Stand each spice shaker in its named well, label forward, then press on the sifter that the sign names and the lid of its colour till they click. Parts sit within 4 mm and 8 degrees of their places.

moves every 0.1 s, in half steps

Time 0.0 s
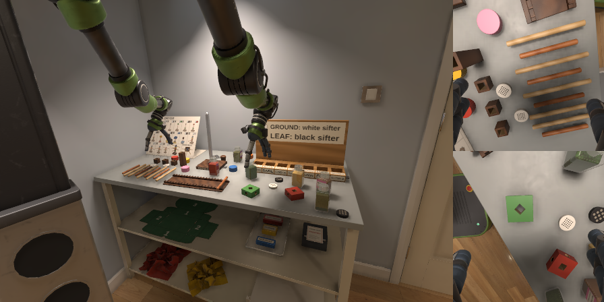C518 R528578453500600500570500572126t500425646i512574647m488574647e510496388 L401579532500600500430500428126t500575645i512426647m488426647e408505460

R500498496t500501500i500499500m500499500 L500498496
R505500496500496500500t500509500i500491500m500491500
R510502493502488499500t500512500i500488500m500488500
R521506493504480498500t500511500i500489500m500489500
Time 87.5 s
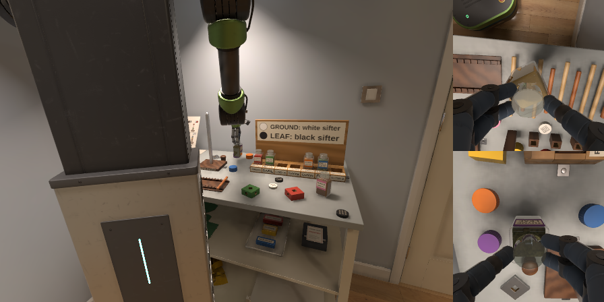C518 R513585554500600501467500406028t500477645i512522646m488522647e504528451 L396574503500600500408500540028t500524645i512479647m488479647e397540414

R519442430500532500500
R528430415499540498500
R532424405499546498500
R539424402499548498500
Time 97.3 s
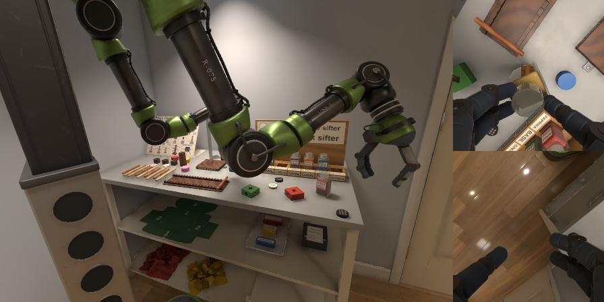C518 R592562362500600500455500589047t500468645i512531646m488531647e507537360 L504574495500600500485500599028t500524645i512479647m488479647e428540446

B498513430
B499513435
B499511441
B499510448
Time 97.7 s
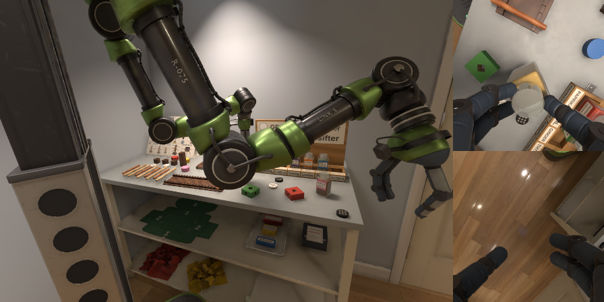C518 R583562338500600500470500595047t500468645i512531646m488531647e497537348 L518574483500600500501500600028t500524645i512479647m488479647e436540448

B499508455
B499507463
B499505471
B499504479
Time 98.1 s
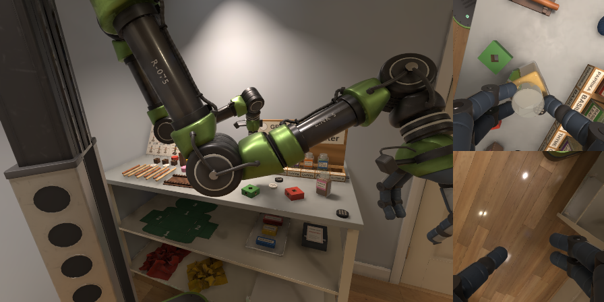C518 R575562322500600500482500598047t500468645i512531646m488531647e491537342 L528574474500600500513500599028t500524645i512479647m488479647e441540448

B500503487
hold
hold
hold
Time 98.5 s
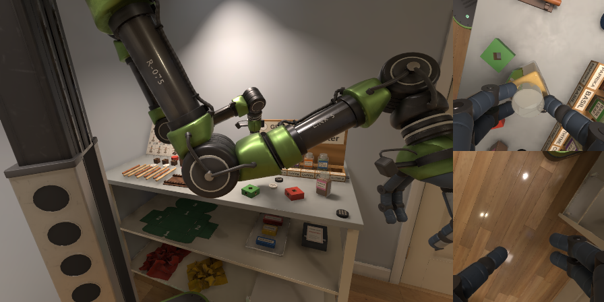C518 R574562320500600500483500599047t500468645i512531646m488531647e490537341 L529574473500600500514500599028t500524645i512479647m488479647e443540448

hold
hold
L513498510500508500500
L531498521499516498500
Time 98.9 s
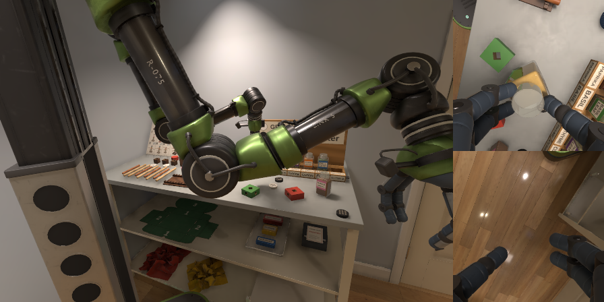C518 R574562320500600500483500599047t500468645i512531646m488531647e490537341 L530574473500600500516500599028t500524645i512479647m488479647e443540449

L556498537499526498500
L570498545499534498500
L583500555499542498500
L591500558499546498500
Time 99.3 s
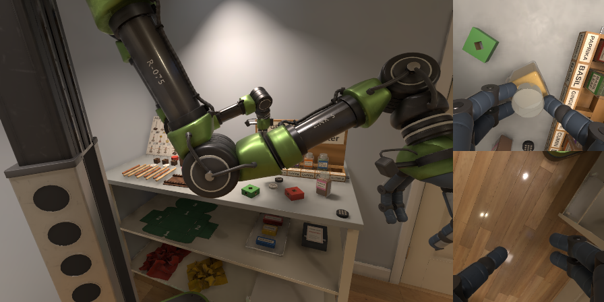C518 R574562320500600500483500599047t500468645i512531646m488531647e490537341 L540575479500600499532501595028t500524645i512479647m488479647e450537451

L592502564498546496500
L591502567498548496500
L587506573500548496500
L584510576501548497500
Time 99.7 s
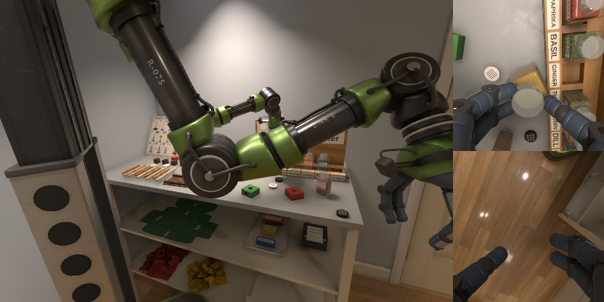C518 R574562320500600500483500599047t500468645i512531646m488531647e490537341 L557576492500600498559501580028t500524645i512479647m488479647e462532457

L572516579501546497500
L562522580502542499500
L547526576502538499500
L534528568502532499500
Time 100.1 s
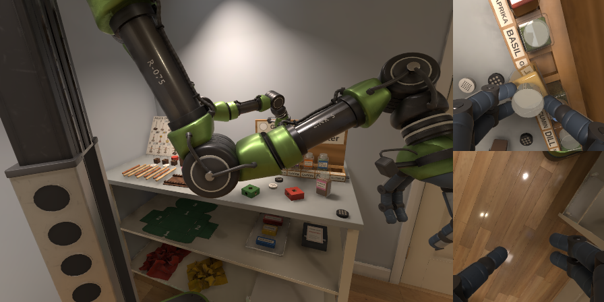C518 R574562320500600500483500599047t500468645i512531646m488531647e490537341 L568580505499600499577501564028t500524645i512479647m488479647e472524465

L522524554500524500500
L513518538500518500500
L505510522
hold
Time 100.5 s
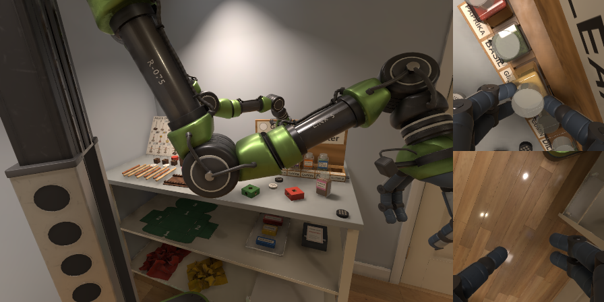C518 R574562320500600500483500599047t500468645i512531646m488531647e490537341 L570583511499600499583502556028t500524645i512479647m488479647e476520469

hold
hold
hold
hold
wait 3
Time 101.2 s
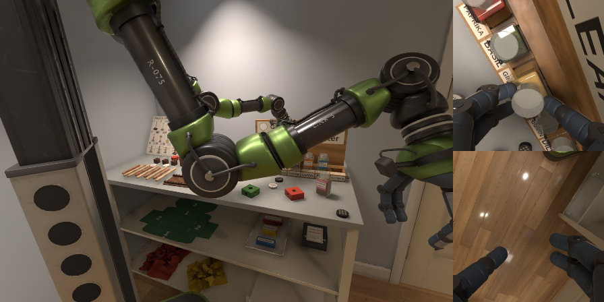C518 R574562320500600500483500599047t500468645i512531646m488531647e490537341 L571584511499600499583501556028t500524645i512479647m488479647e476520470

L499506498
L499514498
L499518498
L499518498
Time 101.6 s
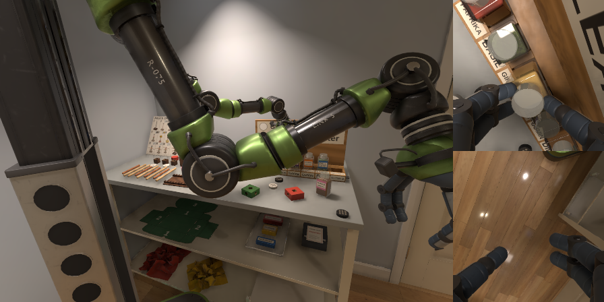C518 R574562320500600500483500599047t500468645i512531646m488531647e490537341 L571586511499600499583501556028t500524645i512479647m488479647e476519470

L497518499
L497518499
L497512499502500499500
hold
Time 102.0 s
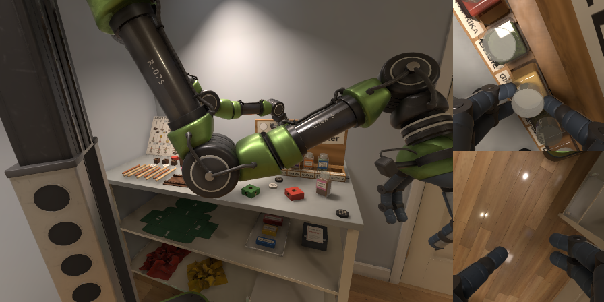C518 R574562320500600500483500599047t500468645i512531646m488531647e490537341 L571589511499600499583501556028t500524645i512479647m488479647e477519470

hold
L496498500500500500500
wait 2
L498496501t500495499i500505499m500505499
L498498501
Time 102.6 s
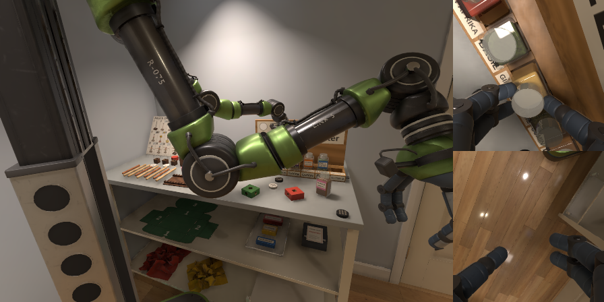C518 R574562320500600500483500599047t500468645i512531646m488531647e490537341 L571589511499600499583501556028t500524645i512479647m488479647e477519470

L498508501
L496520502t500496499i500504499m500504499
L496520502t500498500i500501500m500501500
L496512502t500501500i500499500m500499500
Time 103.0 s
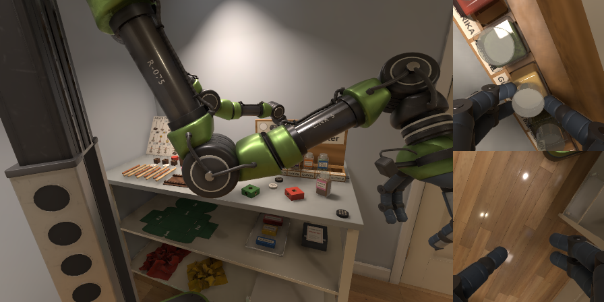C518 R574562320500600500483500599047t500468645i512531646m488531647e490537341 L571592511499600499583501556029t500525646i512478647m488478647e478518470

L498502501t500502500i500497500m500497500
L497496499t500503500i500496500m500496500
L497478499t500504500i500496500m500496500
L496458500501498502500t500504500i500494500m500494500
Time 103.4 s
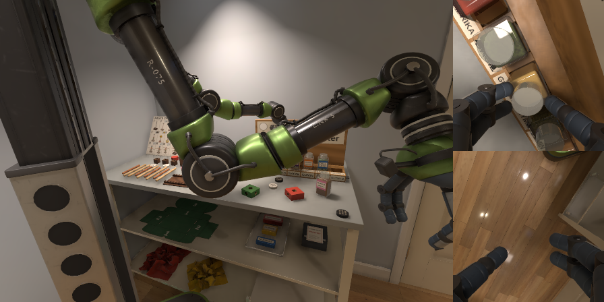C518 R574562320500600500483500599047t500468645i512531646m488531647e490537341 L571591511499600499583501556037t500528646i512474647m488474647e478518470

L479454503500494500500t500503500
L456462504500488500500i500497499
L425468509502478499500t500505499i500495499m500495499
L404464514502470499500t500505500
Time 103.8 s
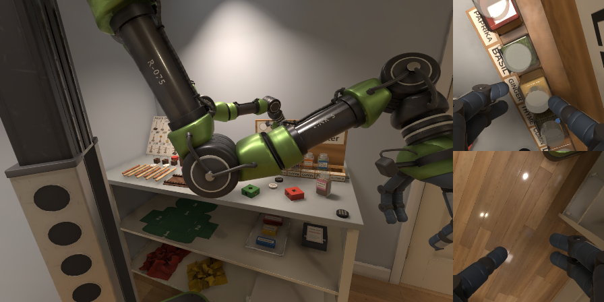C518 R574562320500600500483500599047t500468645i512531646m488531647e490537341 L564584512499600500578501562046t500532645i512469647m488469647e472523468

L382458520502464499500
L372454526502460499500
L365454536502456499500
L366452544502454499500
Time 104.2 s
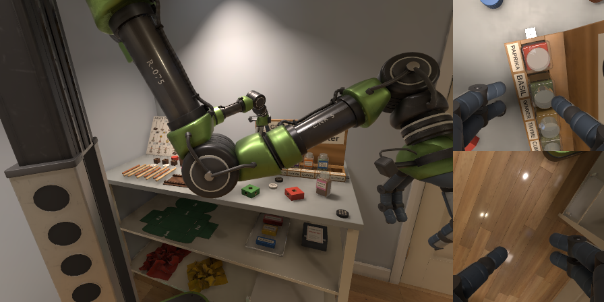C518 R574562320500600500483500599047t500468645i512531646m488531647e490537341 L543577517500600501562499579051t500535646i512467646m488467646e456533465

L372452557500454500500
L379452567500454500500
L384452580500454500500
L390454588500454500500
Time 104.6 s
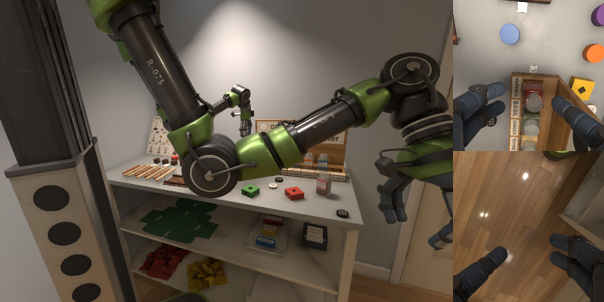C518 R574562320500600500483500599047t500468645i512531646m488531647e490537341 L523569528501600501539498592051t500535646i512467646m488467646e447537465

L396452596498456501500
L400452601499456503500
L405452606499456503500
L407452607501456502500
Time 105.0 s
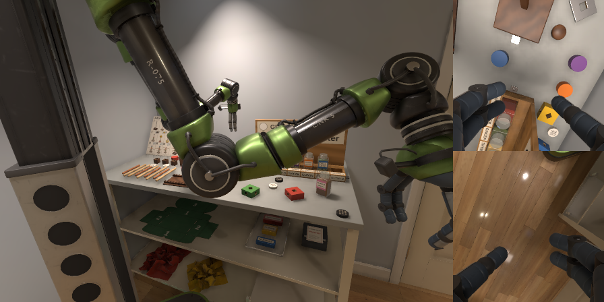C518 R574562320500600500483500599047t500468645i512531646m488531647e490537341 L507562545501600500514499599051t500535646i512467646m488467646e445536470

L409454606500456500500
L409454606500458500500
L416458601500460500500
L423460593501464502500
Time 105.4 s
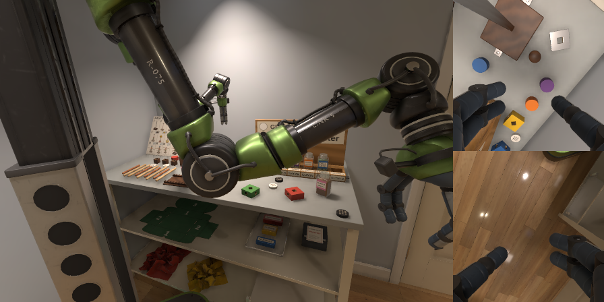C518 R574562320500600500483500599047t500468645i512531646m488531647e490537341 L494555560501600500493500600051t500535646i512467646m488467646e445533480

L434466578499470503500
L445470564501474502500
L459478546500480500500
L471484533500486500500
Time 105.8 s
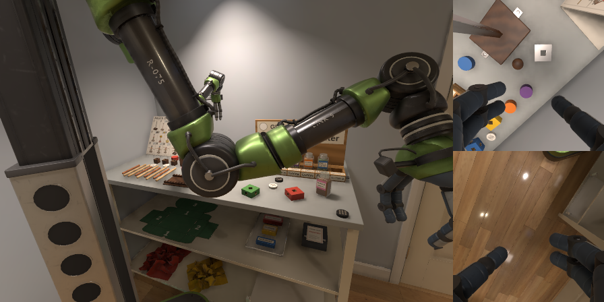C518 R574562321500600500483500599047t500468645i512531646m488531647e490537341 L485550572500600500477500597051t500535646i512467646m488467646e445529488

L482490519500492500500
hold
hold
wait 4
L498498496
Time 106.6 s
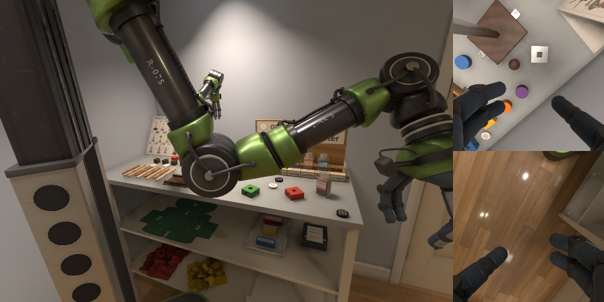C518 R574562320500600500483500599047t500468645i512531646m488531647e490537341 L483549575500600500473500596051t500535646i512467646m488467646e445528490

hold
hold
L499498498
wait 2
B501498503
B505492513
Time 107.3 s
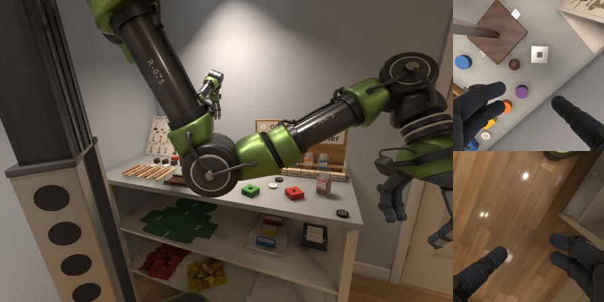C518 R574562321500600500483500598047t500468645i512531646m488531647e490537341 L482549575500600500473500596051t500535646i512467646m488467646e445528490

B510483528
B516475544
B521468556
B525462566
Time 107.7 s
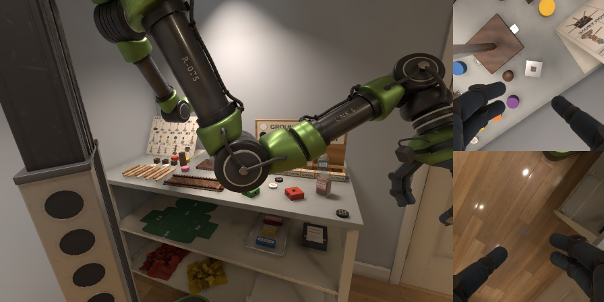C518 R589562332500600500472500596047t500468645i512531646m488531647e504537343 L470549574500600500463500593051t500535646i512467646m488467646e442528486

B527458573
B529456577
B529456577
B528458574
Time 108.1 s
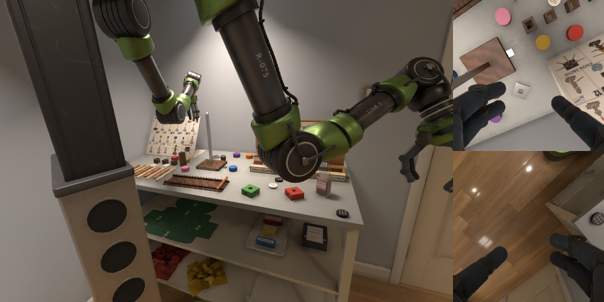C518 R618562361500600500450500587047t500468645i512531646m488531647e529537351 L444549568500600500442500581051t500535646i512467646m488467646e438528477

B525462567
B522468557
B517474545
B511482532
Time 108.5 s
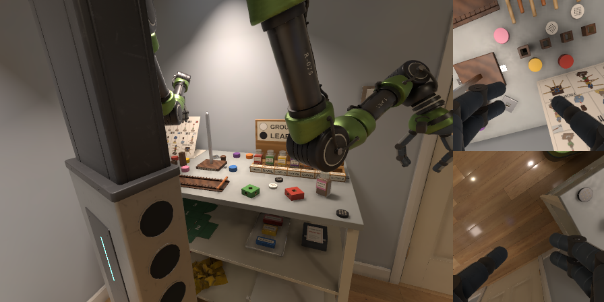C518 R632562383500600500437500578047t500468645i512531646m488531647e547537360 L429549561500600500430500571051t500535646i512467646m488467646e437528470

B505491517
hold
hold
hold
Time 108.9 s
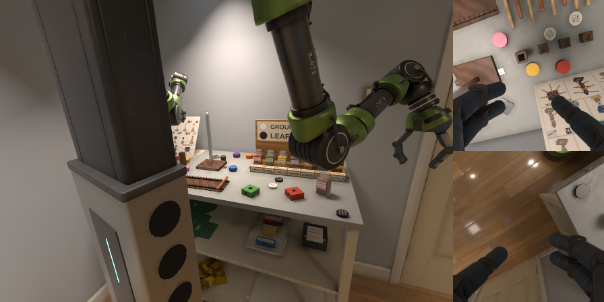C518 R633562386500600500436500577047t500468645i512531646m488531647e549537362 L426549560500600500429500570051t500535646i512467646m488467646e436528468

hold
hold
hold
hold
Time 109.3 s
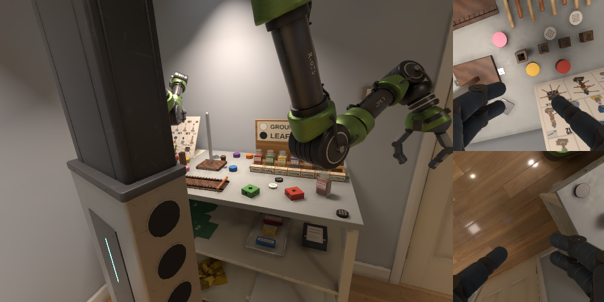C518 R633562386500600500436500577047t500468645i512531646m488531647e550537362 L427549560500600500429500570051t500535646i512467646m488467646e436528469

hold
hold
hold
hold
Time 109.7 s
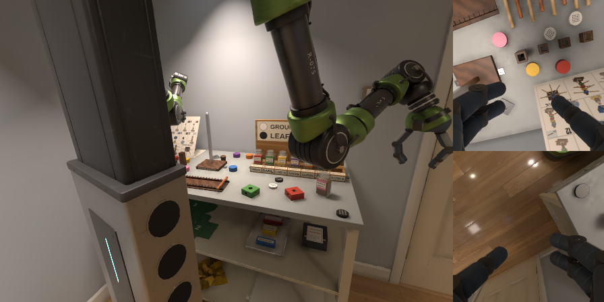C518 R633562386500600500436500577047t500468645i512531646m488531647e550537362 L426549560500600500429500570051t500535646i512467646m488467646e436528469

hold
hold
R499504498 L499502498
R498514496e503514501 L498514496e501514502
R498530496e503532501 L498530496e501532502
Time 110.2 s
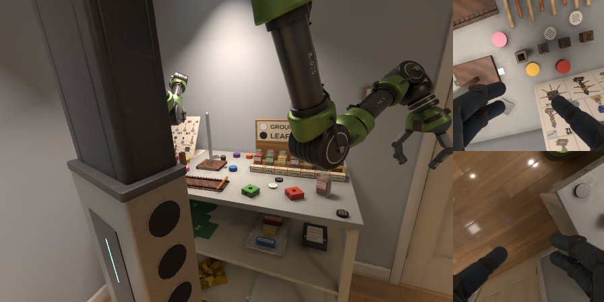C518 R633563386500600500436500577047t500468645i512531646m488531647e549537362 L426550560500600500429500570051t500535646i512467646m488467646e436528468

R498548496e503548501 L498548496e501548502
R499560498e500554500 L499560498e502554499
R500564500e500554500 L500562500e502554499
R499560498e500554500 L499558498e502554499
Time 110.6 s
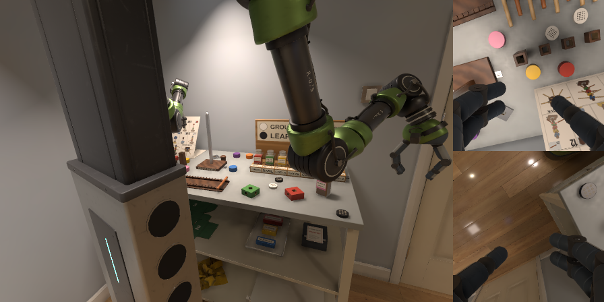C518 R633572386500600500436500577047t500468645i512531646m488531647e549546362 L426559560500600500429500570051t500535646i512467646m488467646e436537468

R499558498e500554500 L499556498e500554500
R498554496e501554502 L498554496e500554500
R499554498e503554501 L498552496e501554502
R499554498e503554501 L501552497e501554502
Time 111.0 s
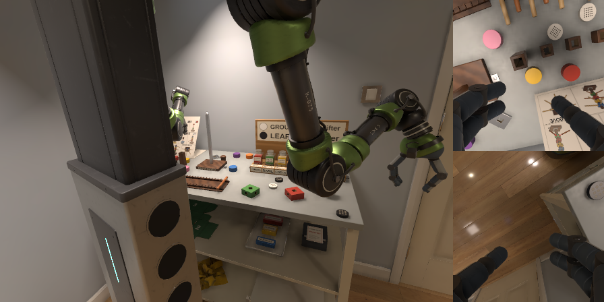C518 R633581386500600500436500577047t500468645i512531646m488531647e549555362 L426569560500600500429500570051t500535646i512467646m488467646e436546468

R499552498e503554503 L501550497e502554504
R499552498e503554501 L501550497e502554504
R499554498e503554501 L499552498e501554502
R499550498e503554501 L499550498e501552502
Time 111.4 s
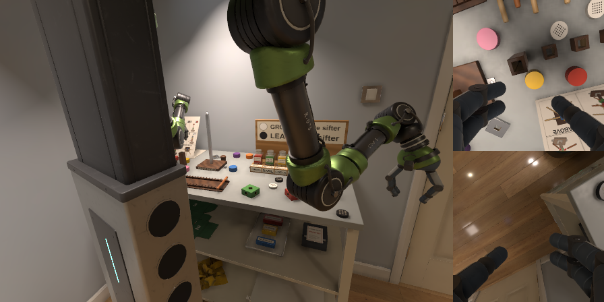C518 R633589386500600500436500577047t500468645i512531646m488531647e549564362 L427577560500600500429500570051t500535646i512467646m488467646e436555468

R499540498e506552504 L499540498e501550506
R499524498e506536504 L499524498e501534506
hold
hold
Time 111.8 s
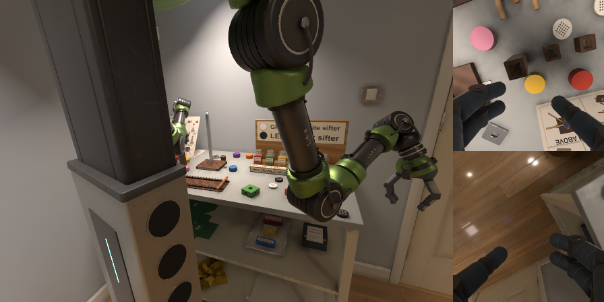C518 R633596386500600500436500577047t500468645i512531646m488531647e550571362 L427583560500600500429500570051t500535646i512467646m488467646e436562469

hold
R489492514500494500500 L482502508500498500500
R476482535500488500500 L465508520500496500500
R460474562500478500500 L444520536500492500500
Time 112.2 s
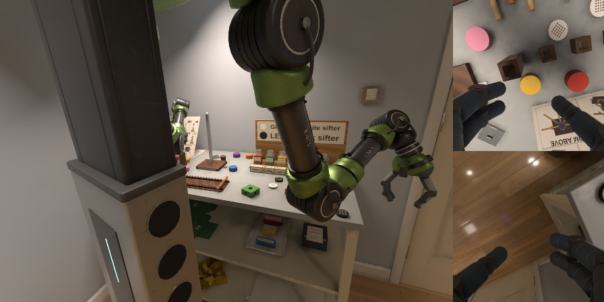C518 R631594389500600500433500574047t500468645i512531646m488531647e549571363 L423584562500600500428500569051t500535646i512467646m488467646e435561470

R448474580500468500500 L431534542500490500500
R439474595500460500500 L422548532500488500500
R434476602500454500500 L421554515502488499500
R430476608501452502500 L429556488503488501500
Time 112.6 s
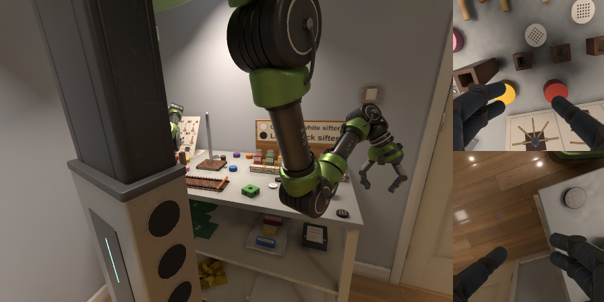C518 R621590405501600499418501557047t500468645i512531646m488531647e546571366 L411592567501600499423501564051t500535646i512467646m488467646e431558473

R430478608501452502500 L435556463503488501500
R430480610503452501500 L443558440501486502500
R430480610503452501500 L449558431500486500500
R430482610503452501500 L462556438500488500500
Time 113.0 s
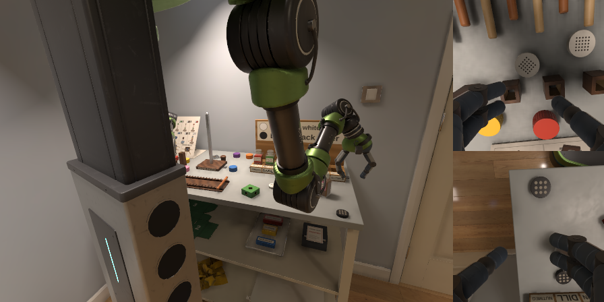C518 R609586424500600500405500532047t500468645i512531646m488531647e542571371 L402602559500600500419500558051t500535646i512467646m488467646e428563466

R430484608501452502500 L476548456
R435488601501456502500 L487536475501496502500
R443494589501464502500 L494526487
R461504561503476501500 L497514493
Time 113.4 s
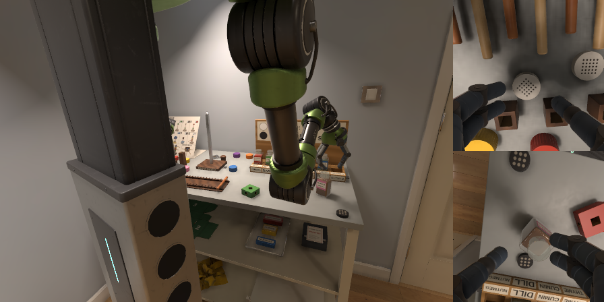C518 R598585441500600499400500509047t500468645i512531646m488531647e540569377 L399608555500600500417500556051t500535646i512467646m488467646e428566460

R476512535502486499500 L500506496
R490516513
R495516504500496500500
hold
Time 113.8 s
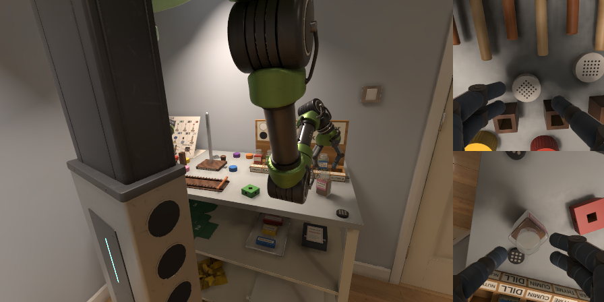C518 R596587444500600500400500504047t500468645i512531646m488531647e539569378 L399608554500600500417500556051t500535646i512467646m488467646e428566460

hold
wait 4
R500500496
R502500495
R503500492
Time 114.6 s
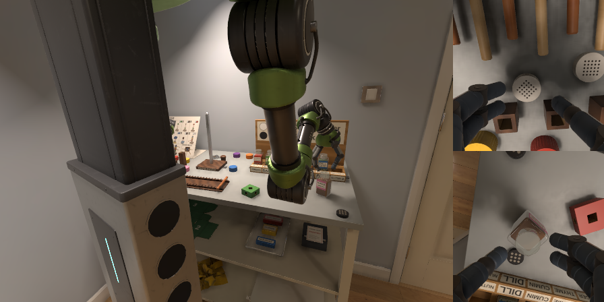C518 R596588444500600500400500504047t500468645i512531646m488531647e539570378 L399609554500600500417500556051t500535646i512467646m488467646e428566460

hold
R502500495
hold
hold
R501506502502500499500 L501514497499492498500
